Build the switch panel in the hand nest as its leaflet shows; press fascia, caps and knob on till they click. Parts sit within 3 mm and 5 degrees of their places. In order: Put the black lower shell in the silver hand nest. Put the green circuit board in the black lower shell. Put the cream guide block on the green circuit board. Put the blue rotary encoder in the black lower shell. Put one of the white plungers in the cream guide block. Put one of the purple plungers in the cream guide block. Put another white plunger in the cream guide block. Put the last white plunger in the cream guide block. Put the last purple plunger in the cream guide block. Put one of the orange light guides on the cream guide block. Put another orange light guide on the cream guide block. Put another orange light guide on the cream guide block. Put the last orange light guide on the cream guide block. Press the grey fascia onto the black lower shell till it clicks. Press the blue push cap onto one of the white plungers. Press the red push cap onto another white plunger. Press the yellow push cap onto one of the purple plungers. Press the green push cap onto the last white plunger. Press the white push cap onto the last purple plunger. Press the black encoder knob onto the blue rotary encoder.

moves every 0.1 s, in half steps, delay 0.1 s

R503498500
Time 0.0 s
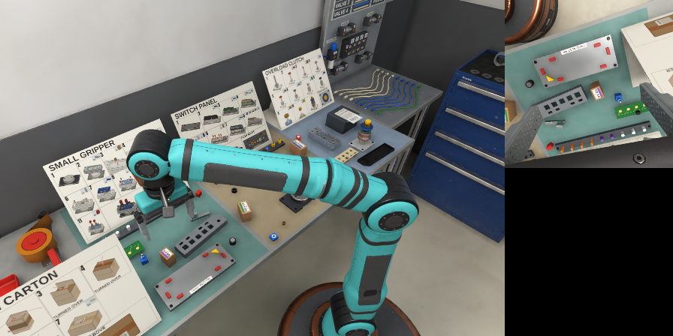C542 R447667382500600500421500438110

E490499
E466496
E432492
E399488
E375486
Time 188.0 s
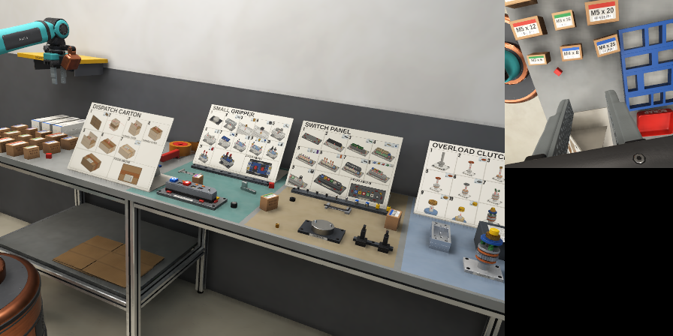C519 R293575700500600500539500592038

hold
hold
R495504504500496500495
R489512511499488498500
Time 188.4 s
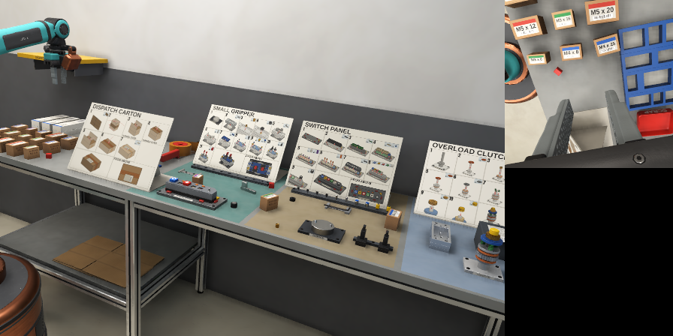C519 R293575700500600500538500592033

R482522520499474498500
R477530528499458496500
R471538538500440494500
R465546547500428492500
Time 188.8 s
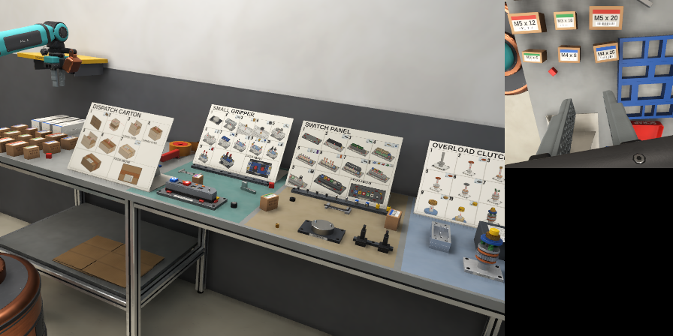C519 R289581706503600499511500599033

R457560558501418492500
R449572568502416492500
R441582582503416492500
R436588586506420493500
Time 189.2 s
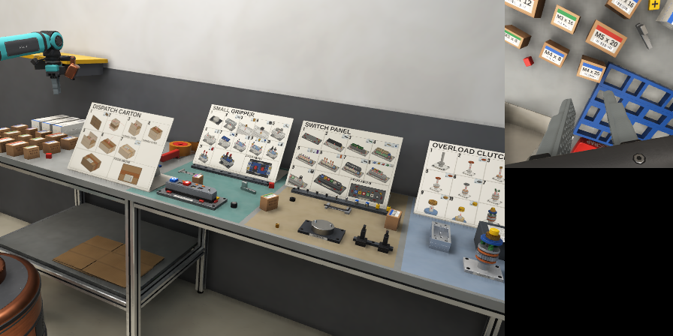C519 R281593717507600502466501594033

R433590591506424494500
R433590592507424495500
R434586593508422496500
R432580592508418496500
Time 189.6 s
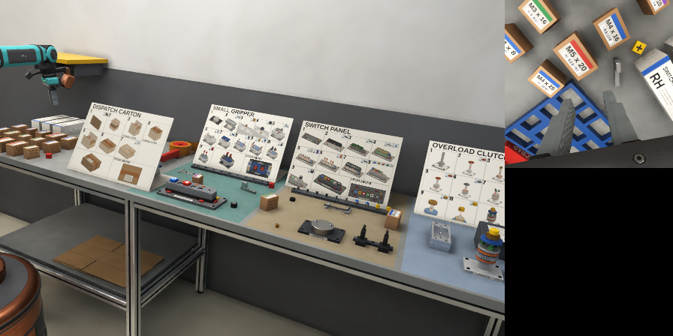C519 R269609734509599509426501568033

R437572585509416498500
R442562578509414499500
R453554565511418499500
R462550552511424500500
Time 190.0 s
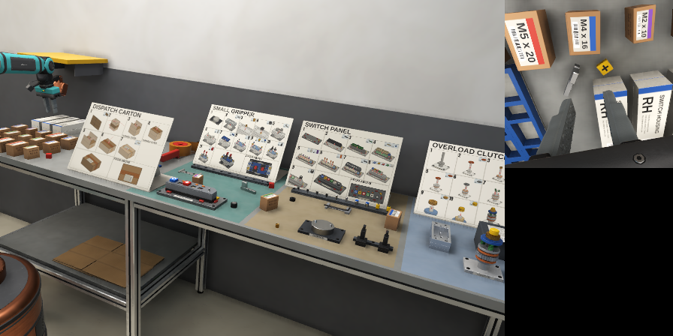C519 R258622749503598517401501516033

R475554534508442500500
R488554519506462501500
R496540506504482502500
R500522500
